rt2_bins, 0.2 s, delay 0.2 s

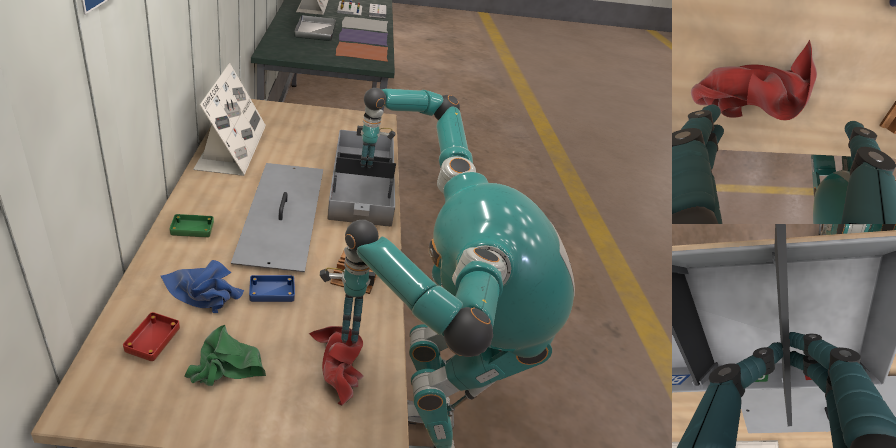R 375 -408 139, 0 -1 -100, 1 100 -1, 0, tips 0 -7 145, 12 10 146, -12 9 146. L 399 332 133, 0 0 -100, 0 -100 0, 126, tips 0 75 145, 12 -74 147, -12 -74 147. Base. Camera 456 1299 1087, 0 -81 -58, -99 -6 8

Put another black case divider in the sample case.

0 129 128 124 128 128 129 255 128 128 128 128 128 128 128 128 128 128 128 128 128 128 128 0 128 128 128 128 128 128 128 128 128 128 128 128
